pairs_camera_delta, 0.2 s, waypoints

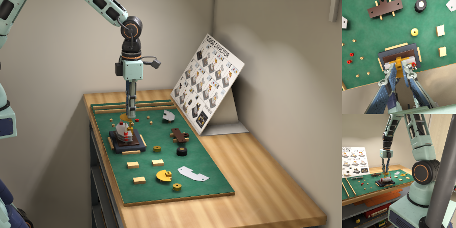R -134 -11 1898, -4 92 38, 25 38 -89, 17. Base. Camera 851, 3 -92 -38

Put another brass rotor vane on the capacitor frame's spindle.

position x=-1 y=+14 z=+6 rotation rx=+0.1 ry=+0.6 rz=-0.1 grip=-3 | base forward=+0 left=+0 turn_left=+0.0
